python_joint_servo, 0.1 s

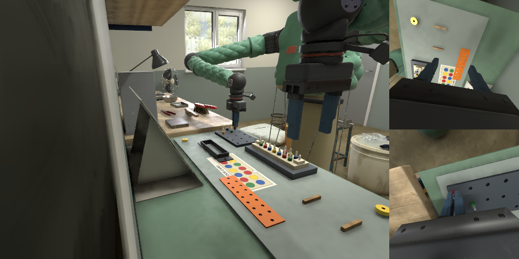R joints 78 32 -101 117 -108 79 -81, 608 -14 911, 1 0 -100, 20 98 0, 5. L joints 89 53 -94 73 -89 85 99, 920 514 1072, 0 0 -100, 98 -20 0, 72. Torso joints 783. Base. Camera 1299 707 1193, -50 -81 -30, -84 54 -3
right.servo_j([1.368, 0.566, -1.769, 2.040, -1.883, 1.381, -1.416])
right.gripper.move(0.005)
left.servo_j([1.558, 0.920, -1.633, 1.276, -1.560, 1.491, 1.725])
left.gripper.move(0.072)
torso.move(0.783)
base.move(0.000, 0.000, 0.000)

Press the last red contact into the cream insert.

right.gripper.move(0.000)
